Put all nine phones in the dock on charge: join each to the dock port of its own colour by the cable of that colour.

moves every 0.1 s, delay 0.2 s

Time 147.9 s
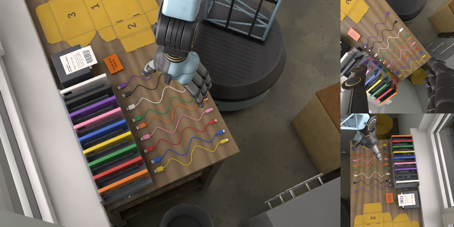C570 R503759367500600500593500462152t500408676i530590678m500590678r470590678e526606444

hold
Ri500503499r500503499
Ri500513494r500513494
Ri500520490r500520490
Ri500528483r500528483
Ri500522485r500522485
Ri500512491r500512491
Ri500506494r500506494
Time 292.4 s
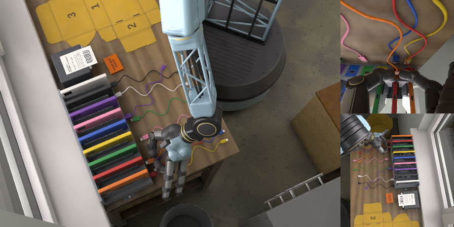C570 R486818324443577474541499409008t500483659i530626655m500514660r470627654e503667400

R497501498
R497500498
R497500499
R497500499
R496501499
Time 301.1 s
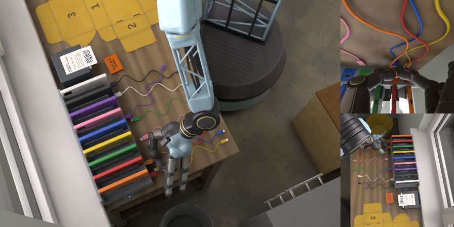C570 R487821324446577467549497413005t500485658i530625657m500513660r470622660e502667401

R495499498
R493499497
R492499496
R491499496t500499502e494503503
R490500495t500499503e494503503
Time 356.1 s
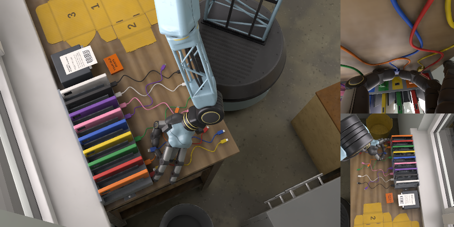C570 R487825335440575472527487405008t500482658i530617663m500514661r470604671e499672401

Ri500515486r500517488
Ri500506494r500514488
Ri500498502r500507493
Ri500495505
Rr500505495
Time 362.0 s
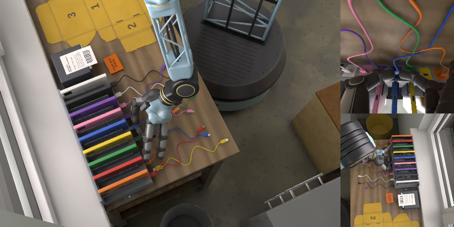C570 R470819353443578473542499409008t500483658i530627655m500514661r470625657e491659414

hold
R495501499499498500500
R494501499499497500500
hold
hold
R493500498500500500500
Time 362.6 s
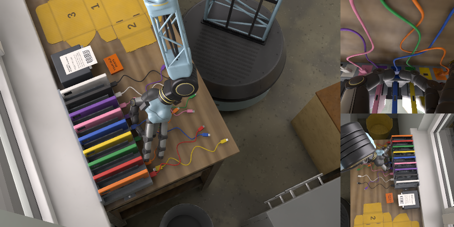C570 R470819353444578471544498410008t500483658i530627655m500514661r470625657e491659415

R491500497
hold
hold
Ri500499501
Rr500506494
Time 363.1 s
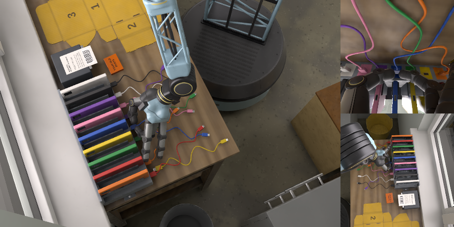C570 R469819353444578471544498410008t500483658i530627655m500514661r470625657e490659415

Rt500515490m500476484r500502499
R497500499t500505497i500501500m500491496r500501499
R498500500t500499500m500500501r500498502
Rm500501500
R499501501t500498500
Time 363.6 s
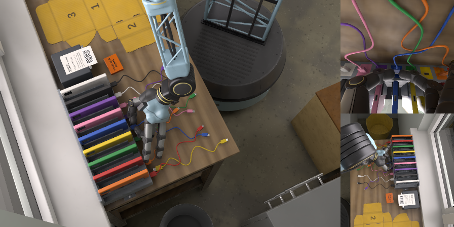C570 R469819353444578471545498411008t500482658i530627655m500514661r470627654e490659415

R502501502500500500500i500501499m500502499
R505501503499499499500t500496500m500504500
R508502503499498499500t500494500m500505500r500498502
R510503504499497499500r500499501
R509505503499497500500t500499500i500499500m500502499r500499501
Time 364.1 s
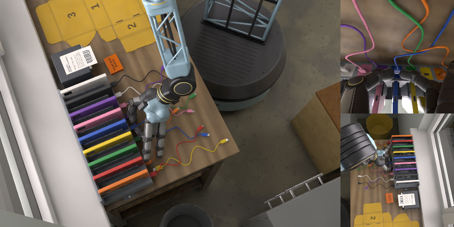C570 R469819353445578470545498411012t500481658i530626655m500516661r470627655e490659416

R506505502499498500500t500502500i500499501m500500499
hold
Rt500502500i500502498
Rt500502500i500501499
hold
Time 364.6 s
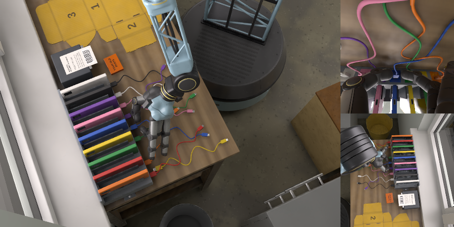C570 R473821354446577467549496413018t500478658i530624658m500519660r470625656e489660416

Rt500502500m500498500
Rt500505500i500501499m500495500
Rm500495500
Rt500505500m500495500
Rt500501499m500497499r500499501
Rt500505497i500499501m500491496r500497503
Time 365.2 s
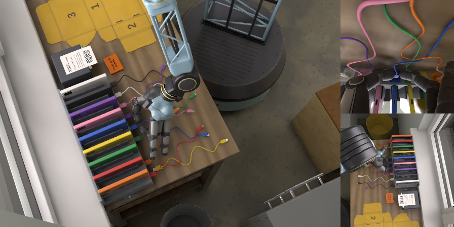C570 R473821354446578467549496413009t500482658i530623659m500515660r470625656e489660416

Rt500508495i500495504m500486492r500493506
Rt500508495i500491507r500491508
Rt500501501i500504497m500503502r500502498
Rm500505502
Rt500501501
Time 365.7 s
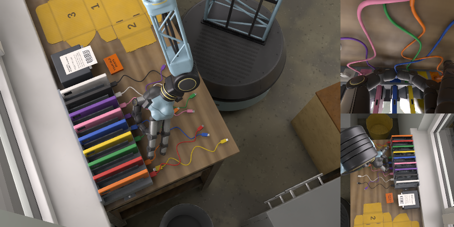C570 R473821355446578467548496413001t500485657i530617664m500509658r470618663e489660416

R498500499m500503501
R497500499t500501500m500500501
R496500498m500499500
R495500498
R494500498e496502503
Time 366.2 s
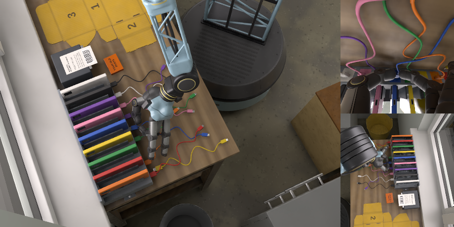C570 R472821354446578467549496413006t500485658i530624657m500514661r470624657e489660416

R493500498t500501499
R491500497m500498500
R490499497
R489499497m500498500
R488500497t500503499i500498502m500496499r500498502
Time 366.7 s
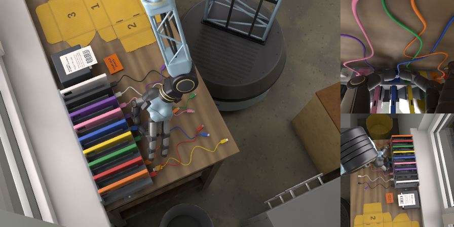C570 R472821353447578467549496413007t500485658i530624657m500514660r470624657e488661416

R488500497t500505497i500493506m500493497r500493506
Rt500507496m500489496
Rt500509495i500492506m500486494r500492506
Rt500510495i500492506m500484493r500492506
R488499497i500492506r500492506
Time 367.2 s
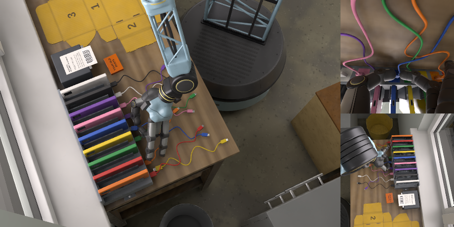C570 R472821353447578467549496413007t500485658i530618662m500515658r470618662e488661416

R486500496i500492505m500484493r500492505
R485500496i500492505r500492505
Ri500492505m500485495r500492505
Rt500509495i500492505m500486495r500492505
Ri500492505r500493504
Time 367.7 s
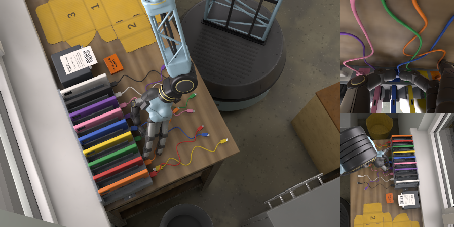C570 R471821353447578467549496413005t500486657i530608670m500514657r470607670e488661416

hold
hold
R484501495
R482501494t500508496i500496502m500487496
hold
hold
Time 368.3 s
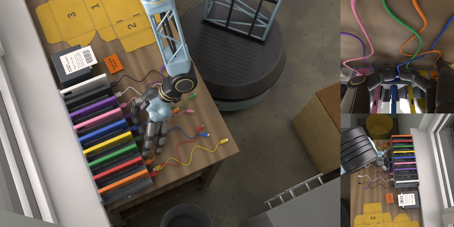C570 R471821353447578466549496413005t500486657i530604672m500514657r470601674e488661417

R480501493
R479501493i500495503
hold
R479501492
R479501492
Rt500510495i500497502m500488497
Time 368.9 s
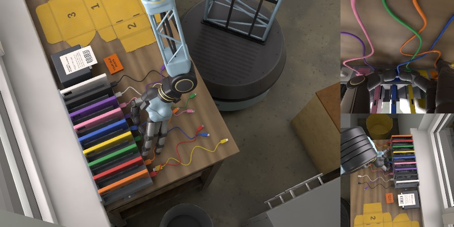C570 R471820353447578467549496413005t500485657i530604672m500513656r470601674e488660417

R480501493
R486501494
R492501496500500500500i500499500
R497501499
R499501501e496501503
R499501502t500510494i500496502m500490497e496502503
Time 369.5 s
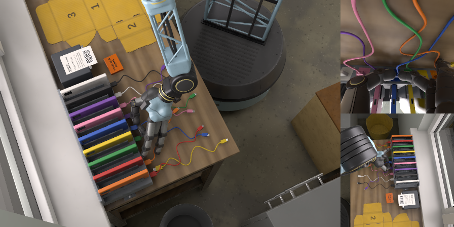C570 R471820353447578467549496413005t500484658i530603673m500512656r470601674e488660416

R499501502t500508495i500494503m500491497r500498501e497501502
Rt500507496m500493498e499500501
R499501501t500505497m500495498r500498500
Rt500505498i500495502m500496499
Rt500504498m500497499r500499500
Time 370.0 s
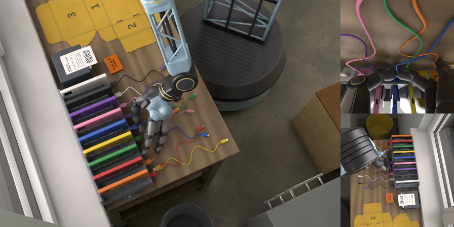C570 R472820354447578467548496413003t500485658i530602673m500511658r470599675e487660417

Rt500503499i500498501m500498500r500502499
R498501501i500503498m500499500r500507497
Rt500502499i500507496r500510495
Ri500510494m500499500r500512493
R498501500500500500500i500510494m500499500r500511493
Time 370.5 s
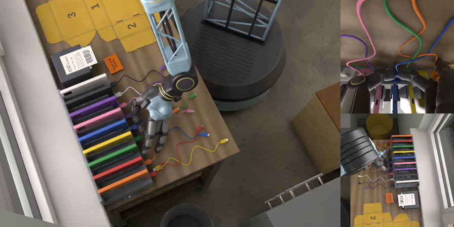C570 R472820354447578466549495413004t500485658i530601673m500512659r470599674e487660418

Ri500509494r500509494
Ri500507495r500507495
Ri500506496r500506496
Rr500504497
R498500501
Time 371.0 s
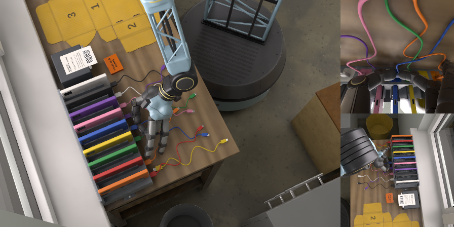C570 R472821354447578466549496413004t500486658i530614665m500513659r470614665e487660418

R497500502
hold
R496500502
R495500500
R494500499
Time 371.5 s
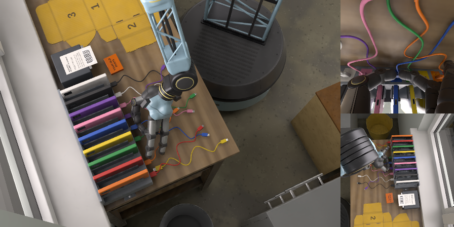C570 R472821355447578466549496413004t500486658i530618662m500513659r470618662e487660418

R494500499
Rt500502499i500498502m500497500r500498502
Ri500496503m500496499r500495504
Ri500495503r500493505
Ri500497502r500495503
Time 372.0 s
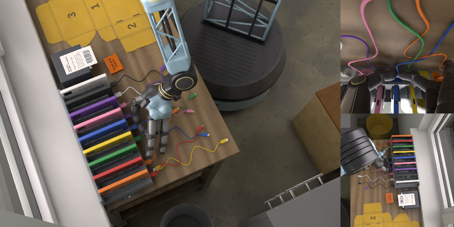C570 R472821355447578467549496413004t500486658i530618663m500513659r470618663e487660418

R493500499i500495503r500495503
R491500498i500492505r500494503
R490500498r500493504
R489500497t500503498i500493504m500495499r500494504
R489500497t500504498i500492504m500494499r500494504
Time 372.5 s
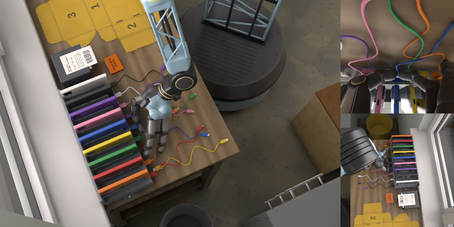C570 R471821355447578467549496413004t500486658i530610668m500513658r470609668e487660418

R489500497i500492505r500493504
Rt500505498i500492504m500493499r500494503
Rr500495502
Ri500494503r500496502
Ri500495503r500496502
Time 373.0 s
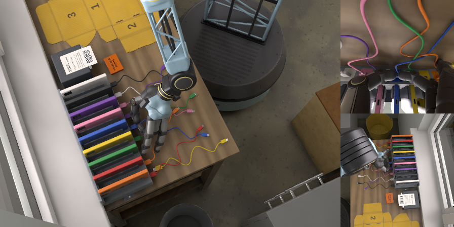C570 R471820355447578467549495413003t500486658i530602673m500512657r470600674e487660418

hold
R489501497
R488501497t500504498i500496502m500495500
R487502496
R486502496
R485502495
R486502496
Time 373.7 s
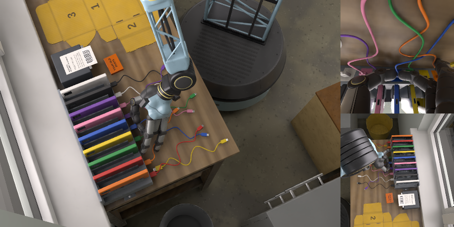C570 R471820355448578466549495413003t500486658i530599674m500512657r470597675e487660418

Rt500503498i500497501m500496500r500498501
Ri500498501m500497501r500501500
Rt500503499i500501499r500503499
R485502495t500502499i500503498m500498501r500505497
R484502494501499501500i500505497r500507496
R483502494i500506497r500508496
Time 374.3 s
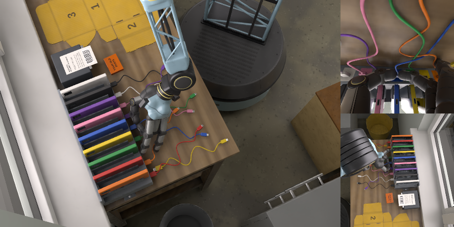C570 R471820355448578466549495413002t500486658i530600674m500512657r470598675e487660418

Ri500506497r500507496
Rr500505497
R483501495499498500500r500502499
Rr500500499
Ri500499500m500497501r500498501
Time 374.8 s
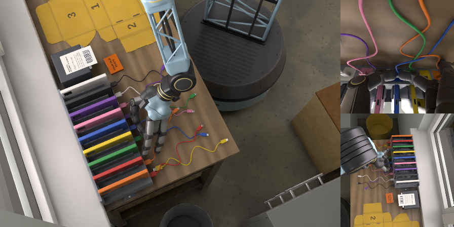C570 R470820355447578467548496412003t500487657i530607670m500512657r470608670e488660417

Ri500498501
Rr500498501
R483502494i500498501
R482502494r500498501
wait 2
R491501497500499500500i500501500r500500501
R499501499500500500500t500498500i500509495m500501502r500508495e497501502
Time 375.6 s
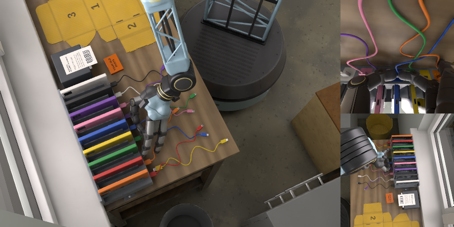C570 R470820355447578467548496412003t500487657i530605671m500512657r470606670e487660417

R500501500t500494501i500517489m500505503e497501502
Rt500493501i500515489m500506502r500509494
R499500500t500492501i500511491m500507502r500513490
Rt500493501i500506495r500511491
Rt500493501
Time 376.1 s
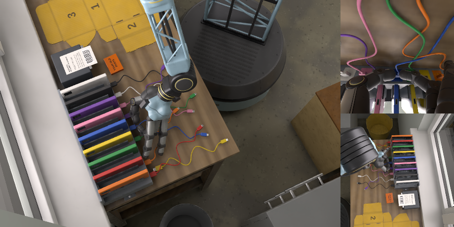C570 R471820354446578467548496412009t500483657i530620661m500516659r470615665e487660417

Rm500501500
R498500501t500494502m500499500
R500496501
R504490498
R512485488499501500500
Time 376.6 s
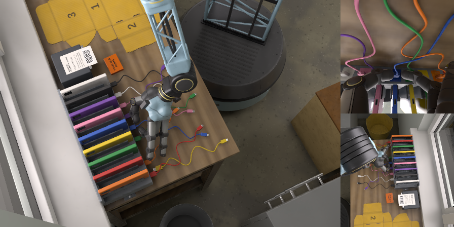C570 R471820354447578467548496412016t500480657i530625657m500519660r470624657e488660417

R519484475498502500500t500500501e516492490
R524486463497504500500t500503500e519497484
R523488458496506500500t500503499e521502480
R524491457496506500500t500503499e521506478
R523494458496505500500e519509479
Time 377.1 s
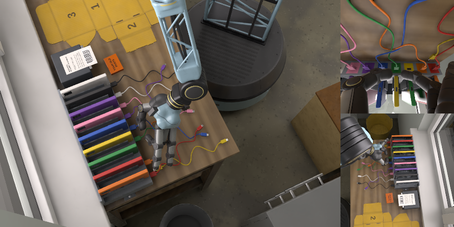C570 R479813343446577467544493411018t500477659i530625657m500519660r470625657e494656413

R519496463497504501500e516510481
R516499468497503500500
R512503474498502500500
R507506480
R503508488
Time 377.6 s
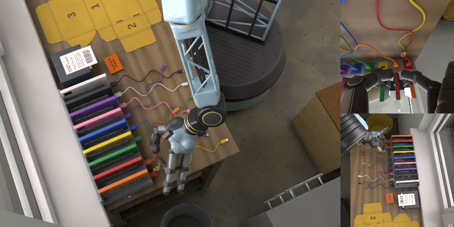C570 R489811323443575467537488408016t500479658i530625657m500519660r470625657e503661403

R501508495
R500504499
hold
hold
R500500500
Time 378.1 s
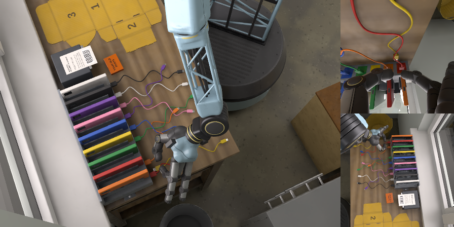C570 R491814319443575467537488408016t500479658i530625657m500519660r470625657e505665399

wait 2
R500503500
R501506500
R501511500
R502515500500499500500
R501517500
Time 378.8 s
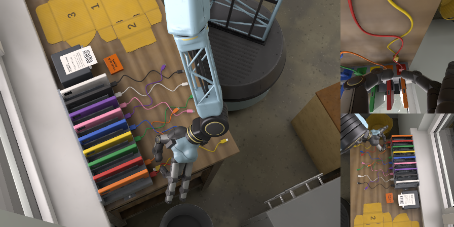C570 R491816319443575467537487408016t500479658i530625657m500519660r470625657e505666399

R501516500e498515495
R501513500e497513497
R501509500
R500507500500500500500
R500506500
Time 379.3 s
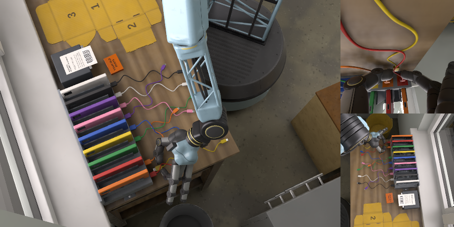C570 R491824319443575467537488408016t500479658i530625657m500519660r470625657e505673396

R500505500
hold
R501502500
hold
Rt500499501
hold
Rt500500501m500498500
R500501500t500504501m500495500
R500500500m500495500
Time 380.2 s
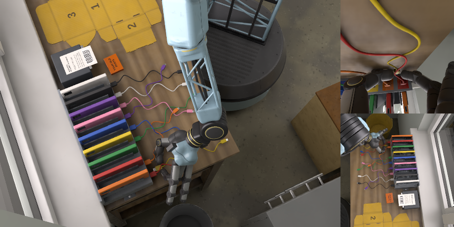C570 R491825319443575467537488408016t500480657i530625657m500519660r470625657e505674396

R500500500500500500500m500495500
Rt500501500m500498500
Rt500501499i500499501m500496498r500499501
Rt500504498i500496504m500492496r500494505
Rt500504497i500492507r500493506
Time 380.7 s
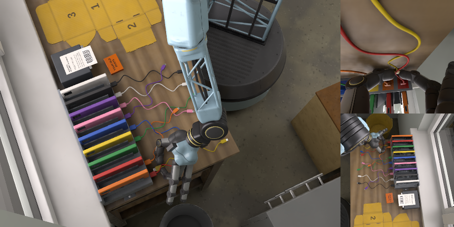C570 R491825319443575467537488408009t500482658i530625657m500515661r470625657e505674396

Rt500505497i500491507m500491495r500492506
Ri500502498r500504496
Ri500502498r500505496
Ri500505496r500505496
Ri500505496
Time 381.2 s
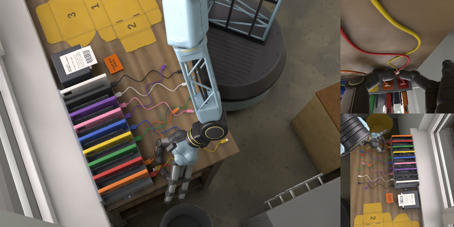C570 R491825319443575467537488408009t500482658i530617664m500514661r470618662e505674396

Rr500502498
Rr500502498
hold
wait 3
R503498505
R505496510500499500500
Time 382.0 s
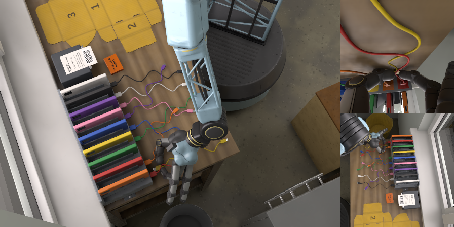C570 R491825319443575467537488408009t500482658i530625657m500514660r470624657e505674396

R506496516500498500500
R506499519500497500500e494494506
R505502519
R504503515500499500500
R502502508500499500500
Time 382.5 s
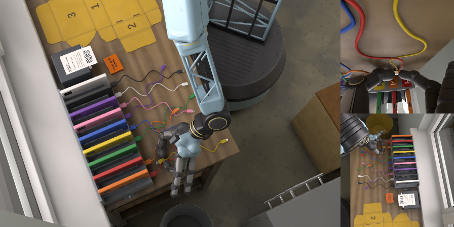C570 R494824326444575465540488409009t500482658i530625657m500514660r470625656e504671397

R501501503
hold
hold
Rt500500501m500501499
Rt500497500m500505499
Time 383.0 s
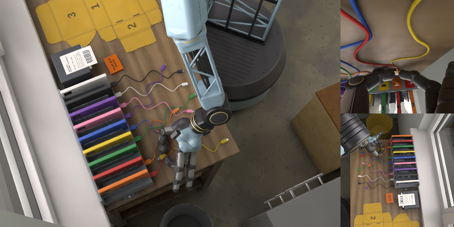C570 R495825329444575465541488410009t500482658i530625657m500514660r470625656e503671398

Rt500496500m500506499
Rm500505500
Rt500498500m500501500
hold
hold
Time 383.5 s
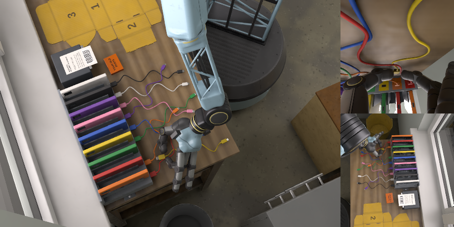C570 R495825329444575465541488410017t500479658i530625657m500520660r470625656e503671398

R501496499
R502491496
R504489490
R507490484
R505487488e505493500
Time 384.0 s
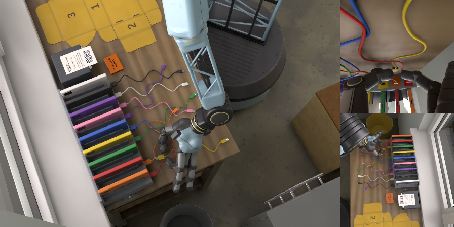C570 R495823328444575464541488410017t500479658i530625657m500519659r470625656e504670398

R501481498e501486506
R496481508
R494487513
R494494512
R496498509
